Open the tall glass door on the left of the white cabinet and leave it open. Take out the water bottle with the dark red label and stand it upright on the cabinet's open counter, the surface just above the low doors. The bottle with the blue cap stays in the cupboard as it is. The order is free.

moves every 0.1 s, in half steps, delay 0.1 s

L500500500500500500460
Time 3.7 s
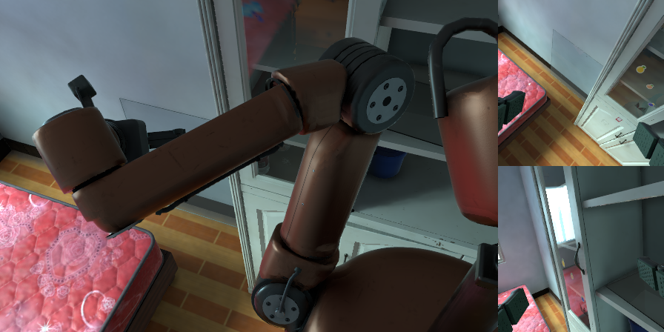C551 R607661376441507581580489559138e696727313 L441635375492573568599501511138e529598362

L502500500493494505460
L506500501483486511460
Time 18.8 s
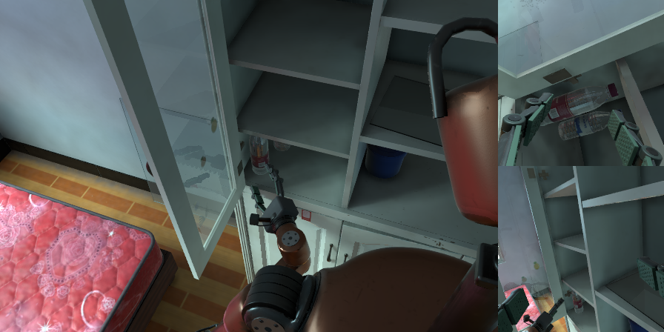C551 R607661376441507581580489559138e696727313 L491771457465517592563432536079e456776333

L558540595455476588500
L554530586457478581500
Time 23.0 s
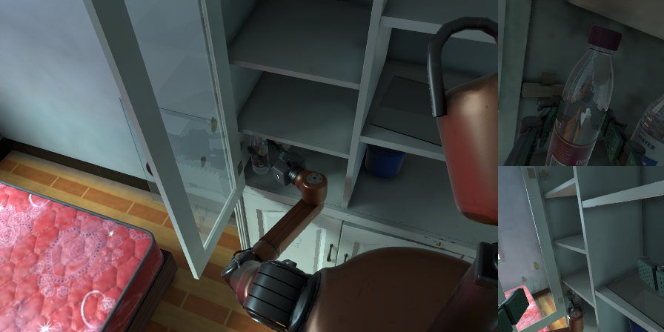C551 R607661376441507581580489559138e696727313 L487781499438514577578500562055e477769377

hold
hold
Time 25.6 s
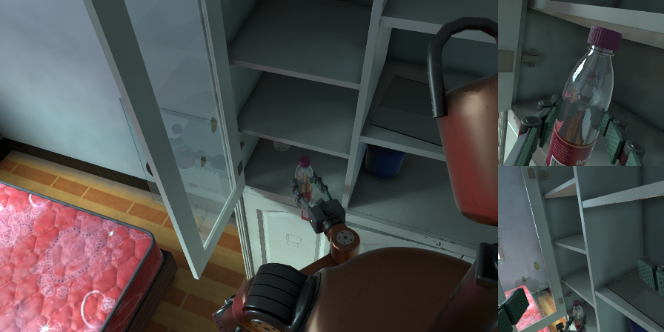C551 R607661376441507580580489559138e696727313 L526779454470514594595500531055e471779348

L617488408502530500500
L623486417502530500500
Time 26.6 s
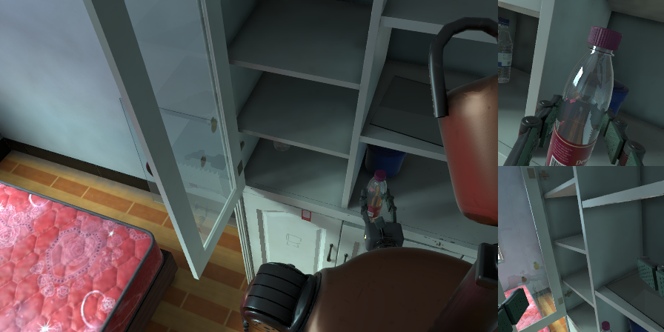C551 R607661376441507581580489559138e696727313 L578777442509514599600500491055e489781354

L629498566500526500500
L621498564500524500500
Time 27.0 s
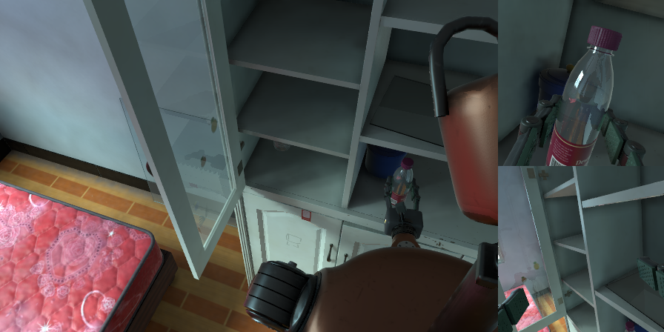C551 R607661376441507581580489559138e696727313 L598777452522513597598500478055e500778365

L561510536500514500500
L538522523
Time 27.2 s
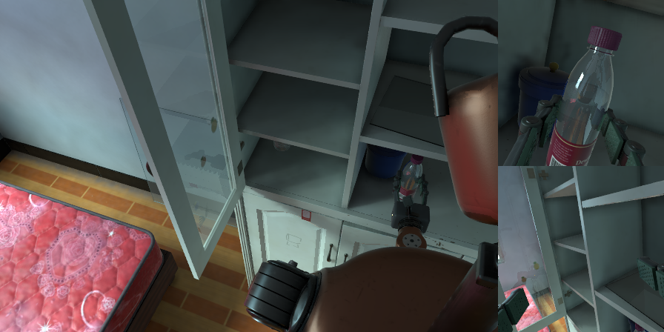C551 R607661376441507581580489559138e696727313 L604777456526513596596500474055e503776368

L518528512
L507526506
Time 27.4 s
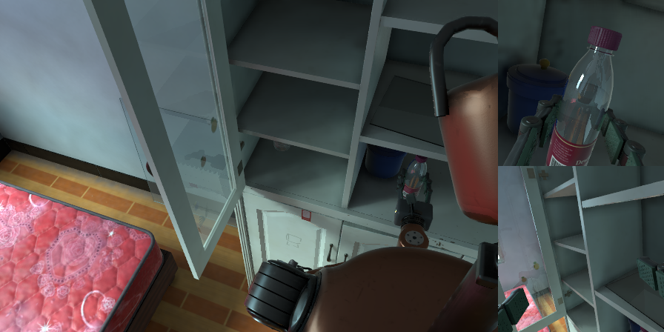C551 R607661376441507581580489559138e696727313 L606780457528513595596500472055e504776369

hold
L498508500
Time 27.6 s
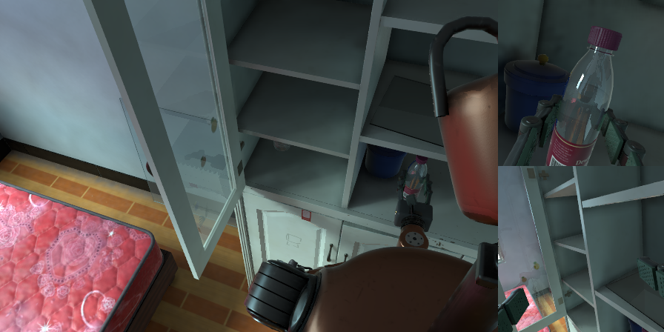C551 R607661376441507581580489559138e696727313 L606782458528513595596500472055e505776369

hold
hold
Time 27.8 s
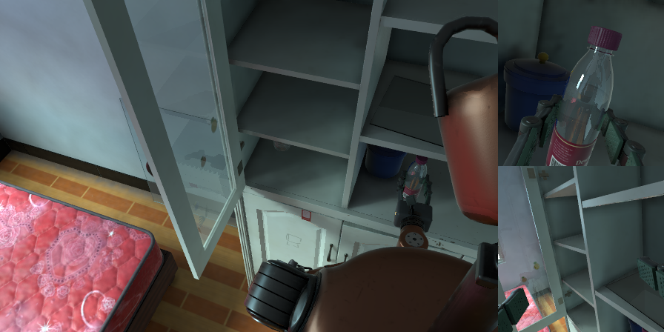C551 R607661376441507581580489559138e696727313 L606782458528513595596500472055e504776369

L498502500498500500527
hold
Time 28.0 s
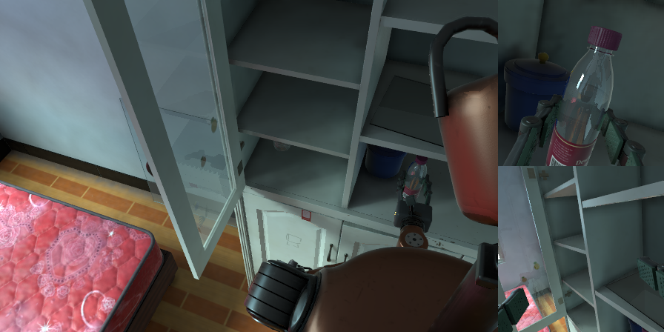C551 R607661376441507581580489559138e696727313 L606782458528513595596500472055e504776369

hold
hold
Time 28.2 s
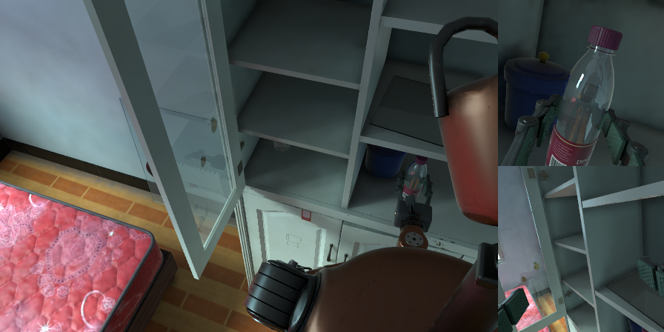C551 R607661376441507581580489559138e696727313 L606782458528514595596500472066e504776369

hold
hold
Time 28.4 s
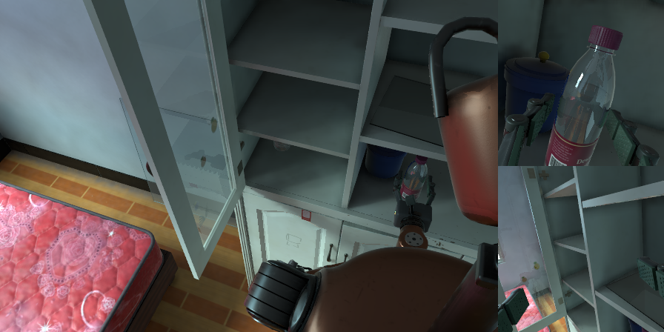C551 R607661376441507581580489559138e696727313 L606782458528514595596500472082e504776369

L499500496500500500528
L496498483
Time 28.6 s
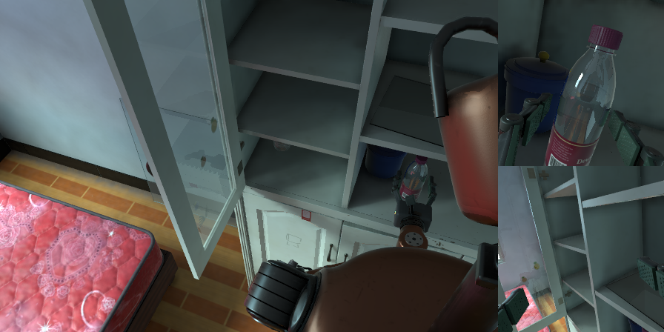C551 R607661376441507581580489559138e696727313 L606782457528514595596500472083e504776369

L489494465
L481490438
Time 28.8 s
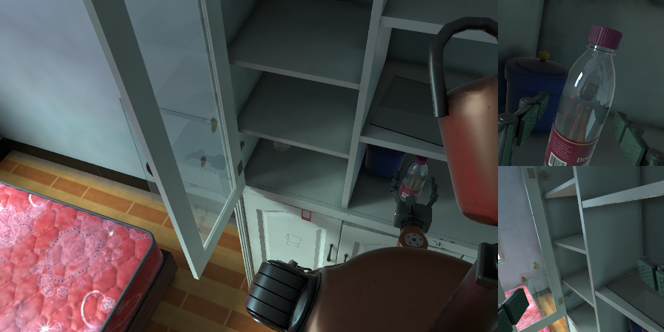C551 R607661376441507581580489559138e696727313 L606782456528514595596500472097e504776368

L475486419
L471482403
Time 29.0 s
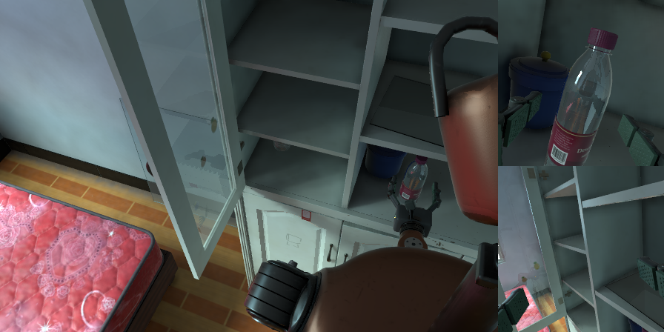C551 R607661376441507580580489559138e696727313 L604781450528514595596500472110e501778365

L470478399
L472476406
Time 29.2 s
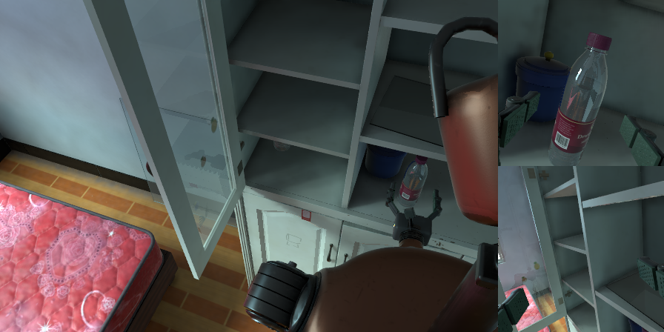C551 R607661376441507580580489559138e696727313 L602780442528514595596500472110e498780360

L476478417
L478480434
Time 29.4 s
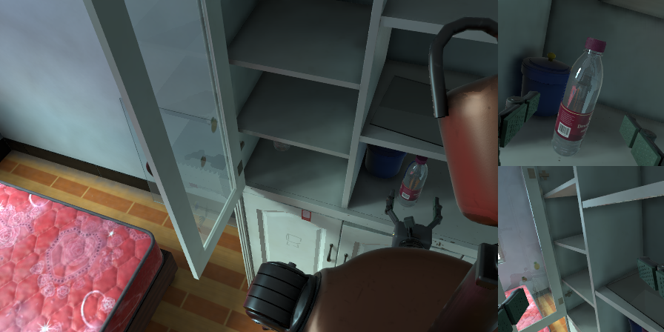C551 R607661376441507580580489559138e696727313 L600778435528514595596500472110e496781356

L483486449
L489490467502500500500
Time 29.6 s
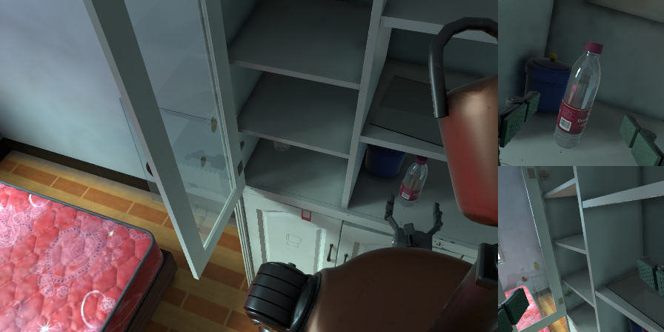C551 R607661376441507580580489559138e696727313 L598776430528514595596500472110e495782353

hold
hold
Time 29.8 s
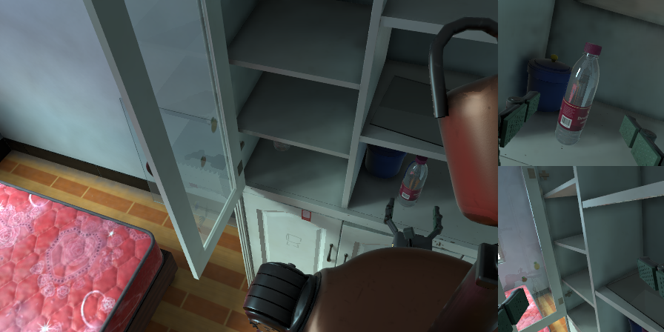C551 R607661376441507580580489559138e696727313 L597776428528514595596500472110e494782352

hold
hold
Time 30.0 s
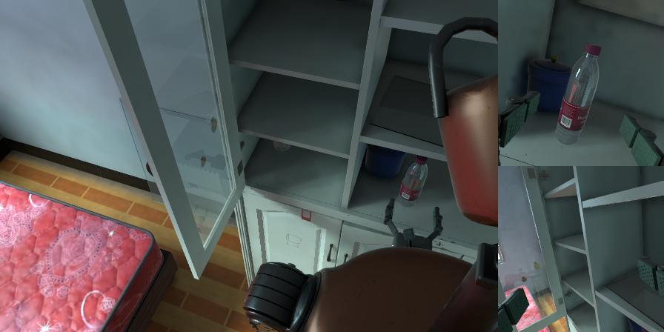C551 R607661376441507581580489559138e696727313 L597776428528514595596500472110e494782352

hold
hold
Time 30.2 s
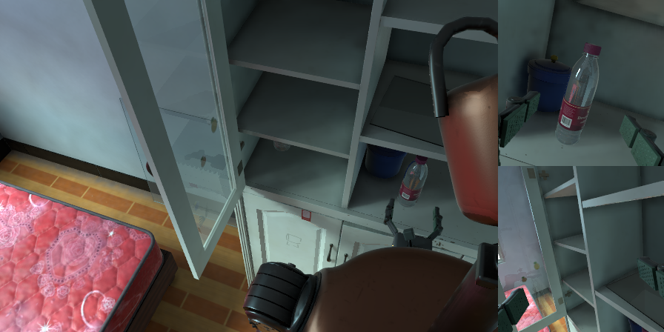C551 R607661376441507581580489559138e696727313 L597776428528514595596500472110e494782352

hold
L500500502
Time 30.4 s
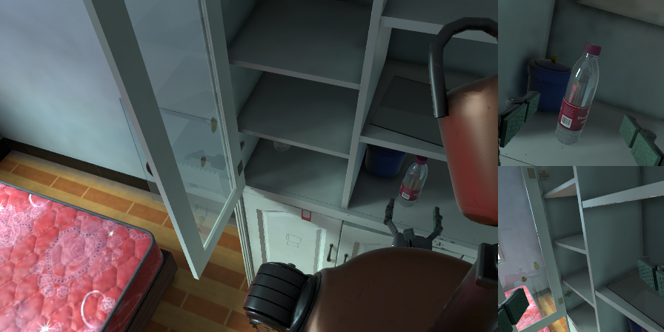C551 R607661376441507581580489559138e696727313 L597776428528514595596500472110e494782352

hold
hold
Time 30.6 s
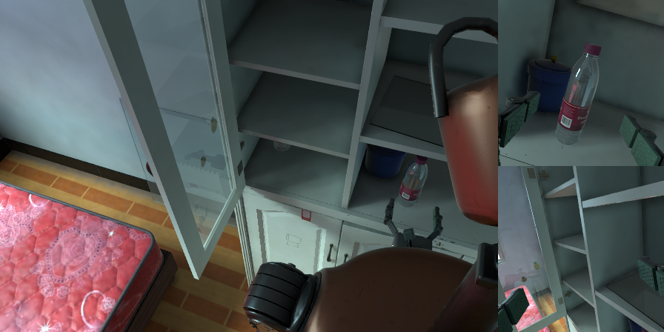C551 R607661376441507581580489559138e696727313 L597776428528514595596500472110e494782352

done
